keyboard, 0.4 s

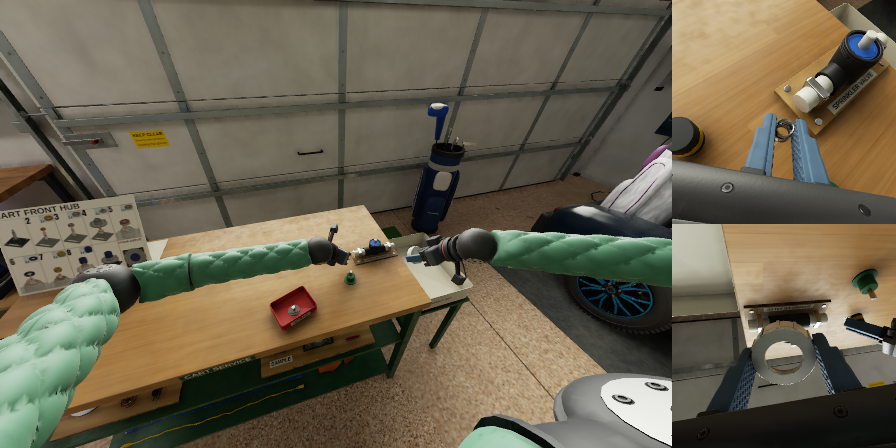R 267 543 520, -40 73 56, -83 -3 -56, 55. L 32 641 619, 41 68 60, 82 0 -57, 17. Head -14 38. Camera 699, 0 62 78, 100 0 0

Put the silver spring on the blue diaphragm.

R> x10 L> d69 r39 w31 k6 e4 j4 x6
